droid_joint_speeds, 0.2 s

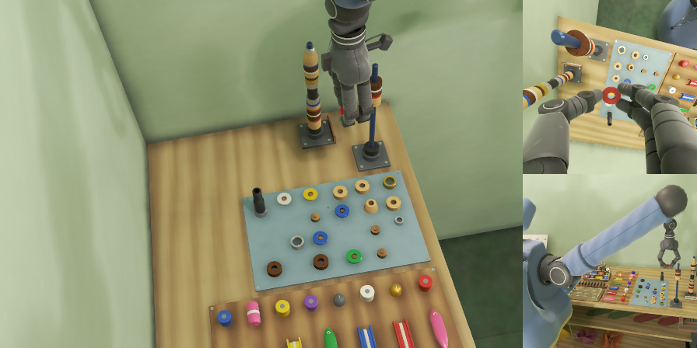R joints -8 124 -1 108 -69 29 13, 578 -666 251, 1 1 -100, -23 97 1, 21, tips 0 -23 175, 15 22 177, -15 21 177. Torso joints 569. Base. Camera 696 201 1220, 5 -60 -80, -99 6 -11

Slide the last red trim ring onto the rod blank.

[0.22, 0.15, -0.18, -0.06, -0.06, 0.18, -0.91, 0.96, 0.000, 0.000, 0.000, 0.000, 0.000, 0.000, 0.000, 0.000, 0.000, 0.000, 0.000, 0.000, 0.00]
